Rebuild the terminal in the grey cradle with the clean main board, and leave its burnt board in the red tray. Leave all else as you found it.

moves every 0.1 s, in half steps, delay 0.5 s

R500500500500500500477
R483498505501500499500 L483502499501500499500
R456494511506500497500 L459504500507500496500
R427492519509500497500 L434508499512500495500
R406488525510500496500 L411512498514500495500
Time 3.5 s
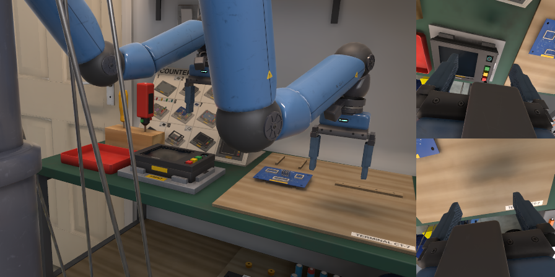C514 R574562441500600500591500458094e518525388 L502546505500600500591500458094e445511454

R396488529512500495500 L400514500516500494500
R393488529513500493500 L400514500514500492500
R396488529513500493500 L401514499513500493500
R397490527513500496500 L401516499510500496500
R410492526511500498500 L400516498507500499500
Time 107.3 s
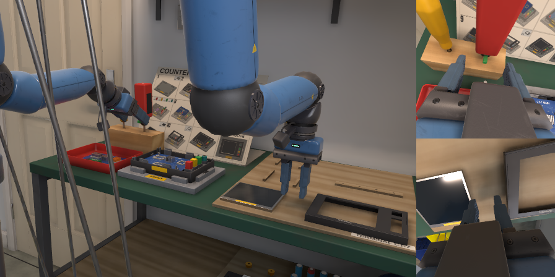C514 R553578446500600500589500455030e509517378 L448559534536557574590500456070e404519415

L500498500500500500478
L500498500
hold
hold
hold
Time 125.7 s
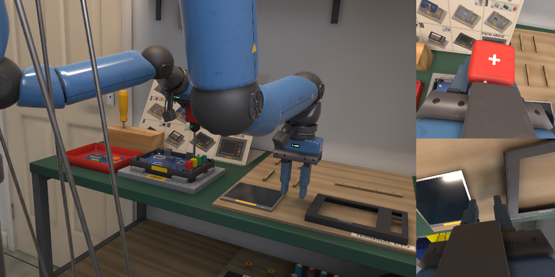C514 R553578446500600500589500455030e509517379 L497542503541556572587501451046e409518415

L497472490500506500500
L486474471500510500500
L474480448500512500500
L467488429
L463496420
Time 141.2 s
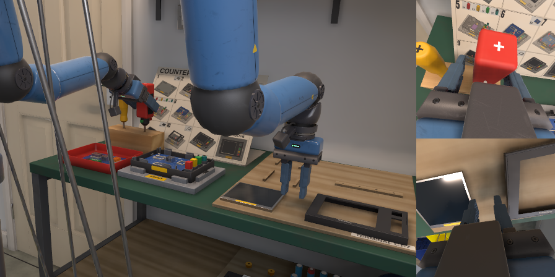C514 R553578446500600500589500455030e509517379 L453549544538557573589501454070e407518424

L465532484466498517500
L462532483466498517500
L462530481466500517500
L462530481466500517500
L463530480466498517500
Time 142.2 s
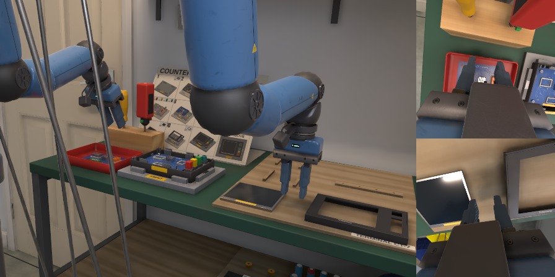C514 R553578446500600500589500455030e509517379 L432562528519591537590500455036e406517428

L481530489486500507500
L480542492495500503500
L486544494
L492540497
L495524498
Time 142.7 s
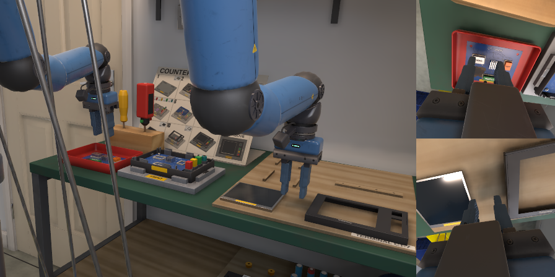C514 R553578446500600500589500455030e509517379 L425569523503600507590500457036e408513441

hold
L500500500
hold
L502500499
L500508500
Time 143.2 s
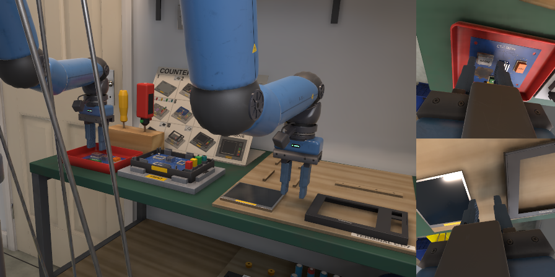C514 R553578446500600500589500455030e509517379 L420580521500600500590500457036e408512443

L500516500
L500516500
L501512502
L500506500
hold
L499498498500498500464
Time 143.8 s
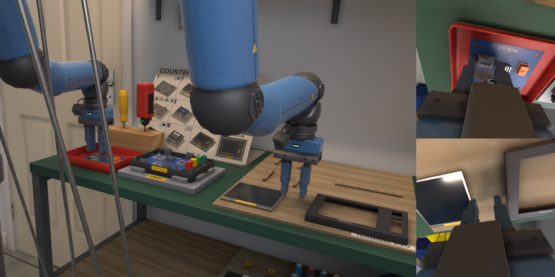C514 R553578446500600500589500455030e509517379 L420582521500600500590500457036e408512443

hold
L500500500
hold
hold
hold
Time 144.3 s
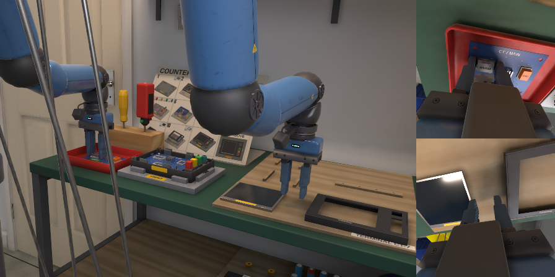C514 R553578446500600500589500455030e509517379 L420584521500600500590500457036e408512444

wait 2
L500490500
L500476500
L502456499
L509438496
L530434488
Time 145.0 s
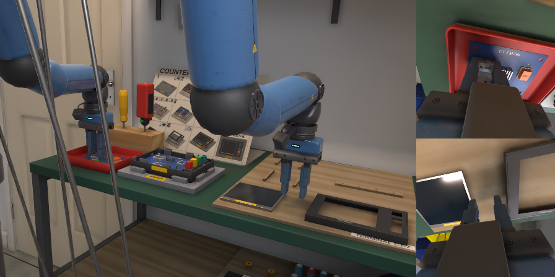C514 R553578446500600500589500455030e509517379 L420584521500600500591500458027e408512444

L552444479500502500500
L577466471
L594488464
L599496462
L599498462499502498500
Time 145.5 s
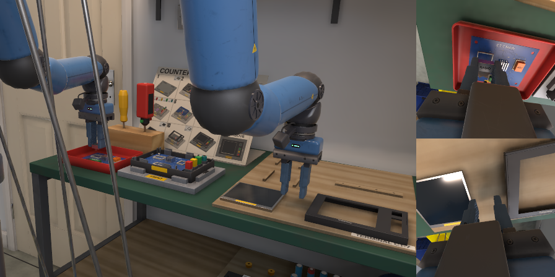C514 R553578446500600500589500455030e509517379 L421575521500600500591500458027e408513442

L599498462
L598500463499502498500
L588504465
L574508470
L551522481
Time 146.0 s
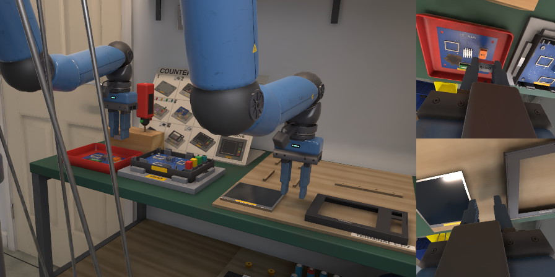C514 R553578446500600500589500455030e509517379 L442567513500600501590501457027e413514438

L527534491
L509532496
L501522497
L499510498
L500502500
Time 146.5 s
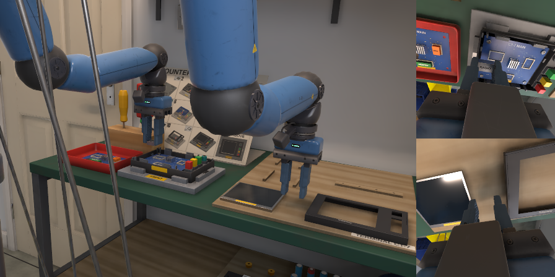C514 R553578446500600500589500455030e509517379 L467568503500600500590500456027e421512438

hold
hold
L498502501
L498506501499502503500
L498508501
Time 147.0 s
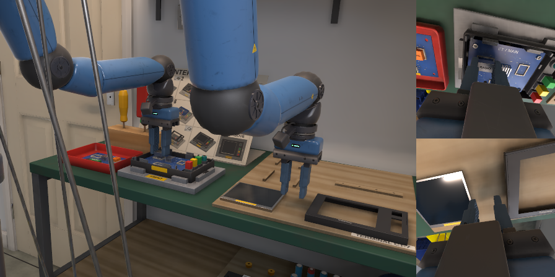C514 R553578446500600500589500455030e509517379 L470575502500600500590500456027e423512438

L500506500500500500500
L500504500
L500504500
L500504500
hold
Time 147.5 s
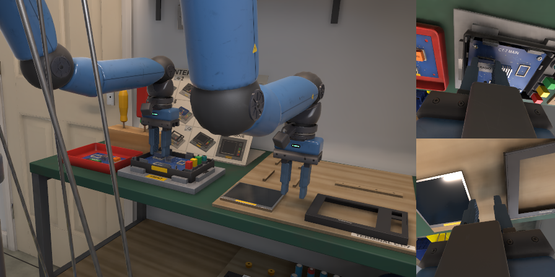C514 R553578446500600500589500455030e509517379 L470576502500600500589500455027e423512438

hold
L500502500500500500510
L500502500500500500507
hold
hold
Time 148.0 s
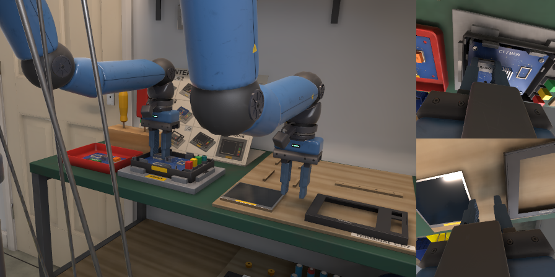C514 R553578446500600500589500455030e509517379 L470577502500600500589500455027e423512438

L500488500
L499470498
L487460502
L469460509
L442476518500500500490
L415496527500498500500
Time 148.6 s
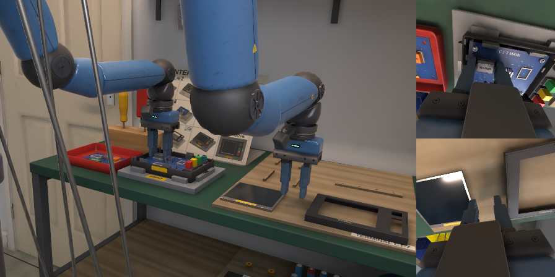C514 R553578446500600500589500455030e509517379 L470577502500600500589500455034e423512438

L401510529
L399518530500498500500
L415522527
L437528518501498502500
L462536510
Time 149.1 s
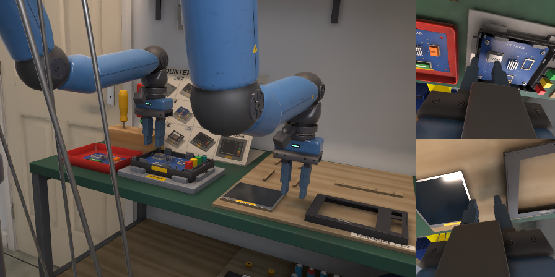C514 R553578446500600500589500455030e509517379 L464569504500600500589500455024e420513437

L480542505
L490534503
L496516502
hold
hold
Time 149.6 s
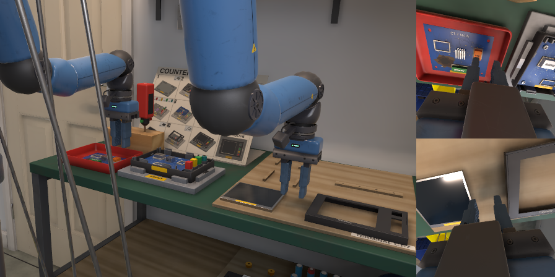C514 R552578446500600500589500455030e509517379 L440574512500600500590500457024e412514437

hold
L499508498
L499514498
L500514500
L500512500
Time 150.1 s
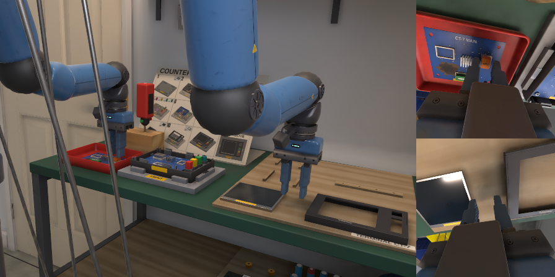C514 R553578446500600500589500455030e509517379 L437581513500600500590500457024e411514437

hold
hold
L500498500500500500476
hold
hold
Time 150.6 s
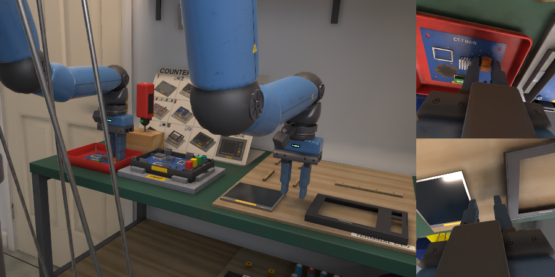C514 R553578446500600500589500455030e509517379 L437584512500600500590500457024e412514437

hold
hold
hold
hold
hold
L500490500
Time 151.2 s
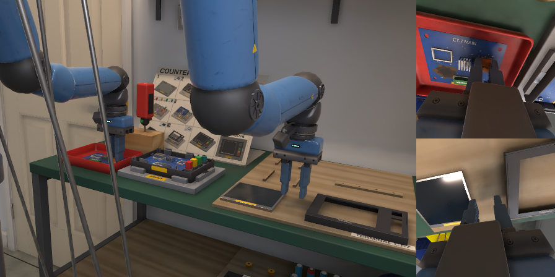C514 R553578446500600500589500455030e509517379 L437584512500600500590500457015e412514437

L502476499
L504456498
L507440496
L528436488
L554444478
L577466471
L592486465500502500500
L598496463
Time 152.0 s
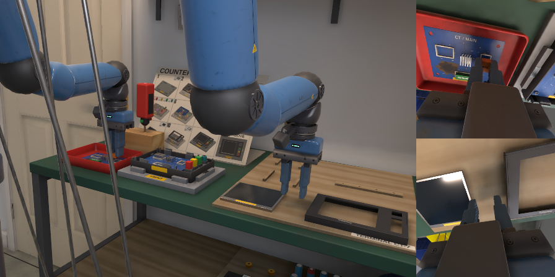C514 R553578446500600500589500455030e509517379 L437579512500600500590500457015e411514437

L598498460499502498500
L598500460
L598500463
L588502465500502500500
L572508471
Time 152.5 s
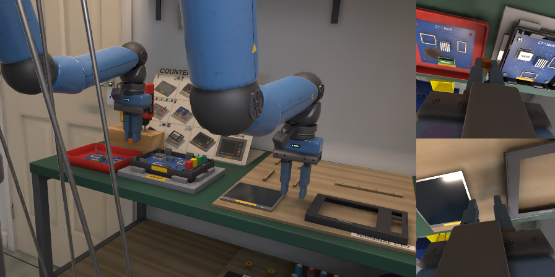C514 R553578446500600500589500455030e509517379 L453567506499600501590501456015e416514435

L548522480
L526534489
L509532496499500498500
L502520499
L500510500
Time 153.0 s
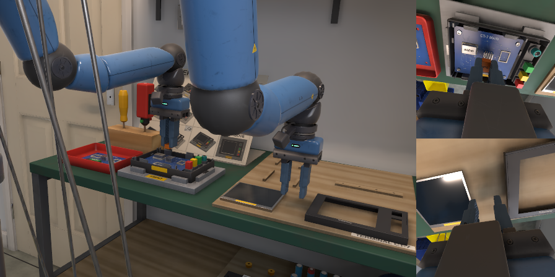C514 R553578446500600500589500455030e509517379 L480567496499600500589501455015e426512436

hold
hold
hold
L498502501
L498504501
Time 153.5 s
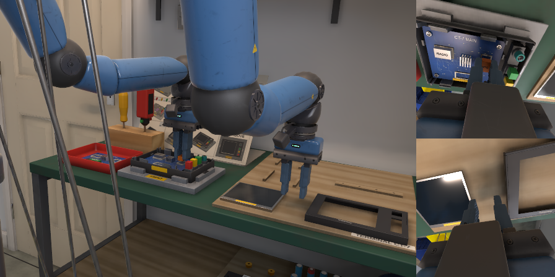C514 R553578446500600500589500455030e509517379 L487574493499600500589500455015e430510437

L498504501
L500506500
L500506500
L500504500
L500504500
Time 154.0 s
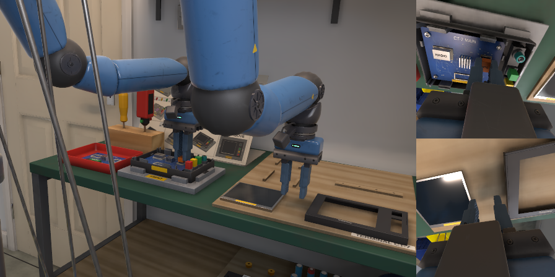C514 R553578446500600500589500455030e509517379 L487575493500600500589500455015e430510437

hold
hold
L500500500498500501510
L500500500498500501507
hold
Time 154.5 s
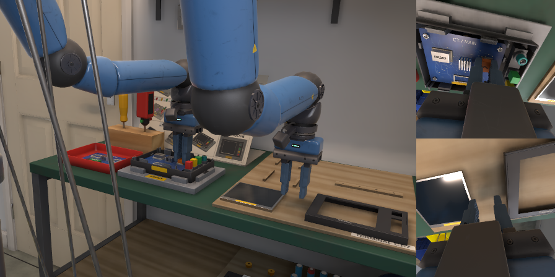C514 R553578446500600500589500455030e509517379 L487576493500600500589500455015e430510437

hold
L499500498
hold
L500490500
L500472500
L490462503
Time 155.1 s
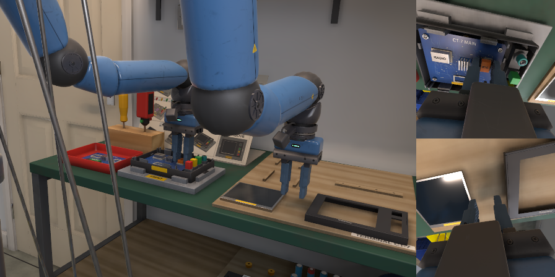C514 R553578446500600500589500455030e509517379 L487577493499600499589500455025e430510438

L473458504
L449470510500500500522
L421490517
L405504520500498500500
L399506521
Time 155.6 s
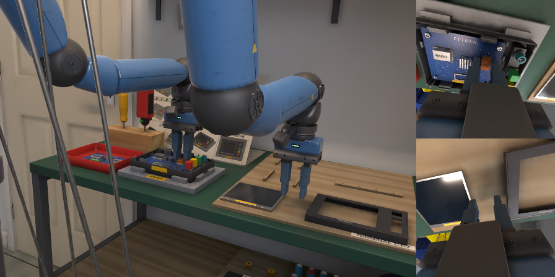C514 R553578446500600500589500455030e509517379 L487574493499600499589500455022e430510437

L396506520
L396508520
L396508520501498502500
L399506521
L403508521
